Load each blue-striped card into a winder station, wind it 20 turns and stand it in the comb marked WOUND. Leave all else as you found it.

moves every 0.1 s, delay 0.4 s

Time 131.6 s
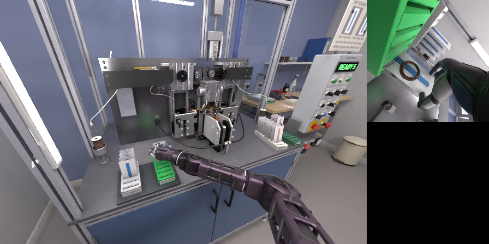C526 R471596373464498593407501464031t513510594i513569595m505537553r492536548l482535543e566594308 E480526

R499500498
hold
Rt500503500i500497500
R499499499t500499501i500501501m500499504r500499503l500500502
Rt500495502i500505503m500500505l501498504
Rt500494502i500506503m500498507r500499506l500499504
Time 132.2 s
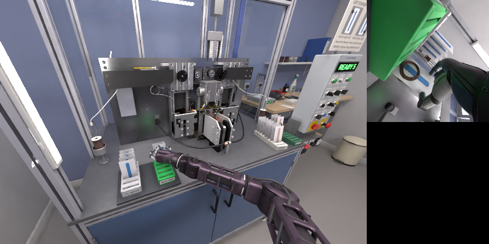C526 R471599372464497593407501464031t513510594i513569595m505537553r492536548l482535543e566596307 E480526

Rt499494502i500505502m500500506
Rt499496501r500499504l500500501
R501499496t499497501r500500502l500500501
R503499490l501499503
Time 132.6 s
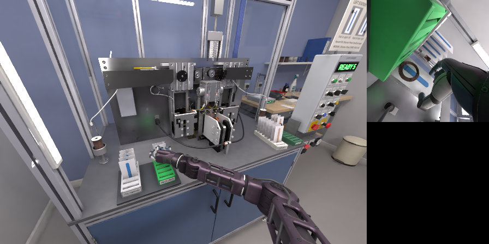C526 R471598372464498593407501464036t513506596i512573597m505536558r492534551l482533547e566596307 E480526

R505499486t499498500
R505499484501500500500t499500500l500500501
R504499487t500501500
hold
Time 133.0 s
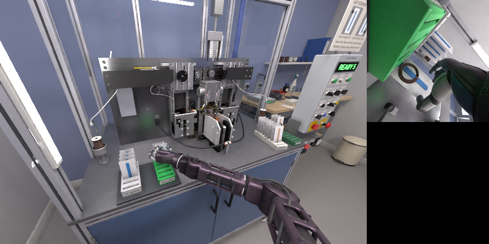C526 R471598371464498593407501464041t513502598i512575598m505537562r492534555l482533549e567596307 E480526

hold
hold
hold
hold
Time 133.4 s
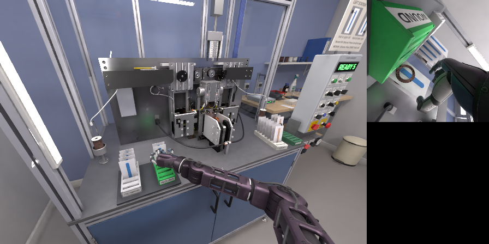C526 R473598367464497593407501464040t512503598i512575598m505537562r492534555l482533550e570597305 E480526

R502499487498500500500t500504499i500497500
R505499475497499499500t501514499i501486498m500500499r500500499l501500499
R504499465496499499500t500504498i500497499m500500501r500499500l501500500
R496499461496499499500t501512499i501489498m500500499r500500499l500500499
R478500464496499499500t500494498i500506498m500500501r500500501l500500501
R461501471t500503500i500496498m500500499r499500500l500499500
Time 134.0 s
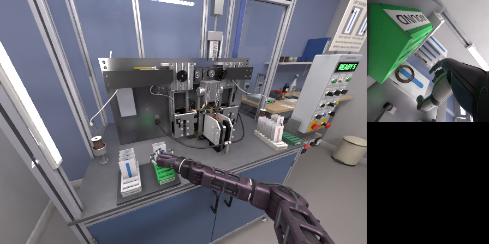C526 R474598364464498593407500464037t512505597i513573598m505537562r492534555l482533550e573596304 E480526

R450501476t499492498i499508499m500500501r500500501l500500501
R447502478t500495498e453512515
R451506482499500499500
R459510488497500499500
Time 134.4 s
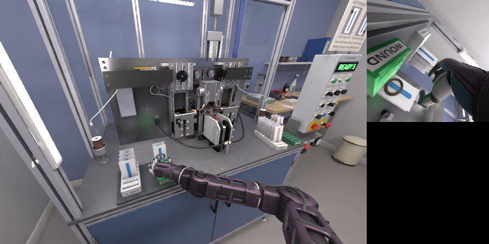C526 R471598351463503593407500463024t513514596i513565596m505537562r492534555l482533549e573595304 E480526

R472511498497500499500
R483508507498500499500
R492504507
hold
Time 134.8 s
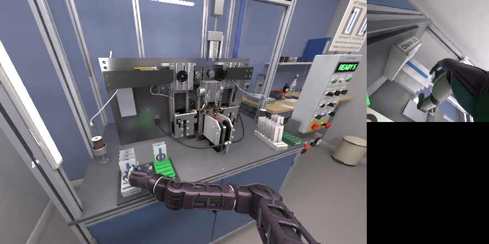C526 R450600342463505593407500463035t513507594i512572595m505537563r492534556l482533550e552601310 E480526

hold
hold
hold
hold
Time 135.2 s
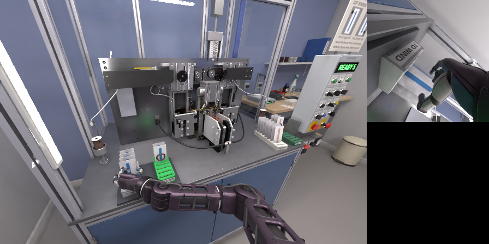C526 R444604344463508593407500463036t513506594i512573595m505537563r492534556l482533550e548602310 E480526

hold
R498499504
R497499508
R496499509
R497500506
R497500505
R497500504
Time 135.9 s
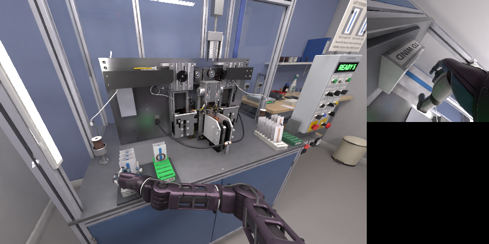C526 R443603345463508593407500463036t513506594i512573595m505537563r492534556l482533550e547602310 E480526

R497499505
R497499504
hold
hold
